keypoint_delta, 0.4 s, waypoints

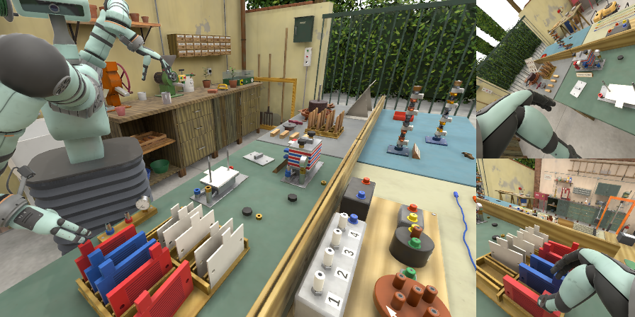R -376 362 387, 28 84 47, 86 0 -51, 38, tips 12 14 105, 18 65 105, 4 65 105. L -321 85 925, -2 100 1, -86 -1 -52, 81, tips 13 10 103, 18 -89 104, 3 -90 105. Base. Camera 537, -1 44 90, 100 3 0

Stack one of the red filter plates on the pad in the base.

R498502507500506492503506479t500500500m500500500 L501500500499500500499500499 B500500500
